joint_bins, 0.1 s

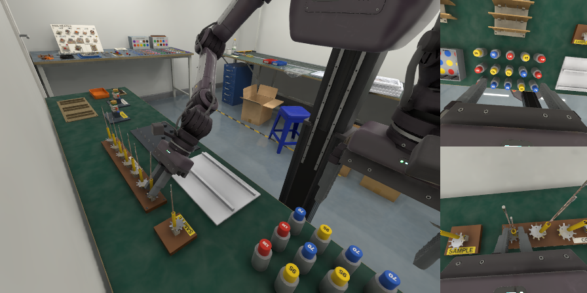R joints 21 38 -66 89 10 -45 -115, 542 -160 41, 69 0 -72, 0 -100 0, 18. L joints 100 56 -116 117 -72 -3 149, 406 240 216, 0 0 -100, 0 -100 0, 110. Torso joints 874. Base. Camera 673 229 430, -57 -61 -54, -75 65 6

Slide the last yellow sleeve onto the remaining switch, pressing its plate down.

125 135 127 141 131 123 127 134 128 128 128 128 128 128 128 255 128 128 128 128
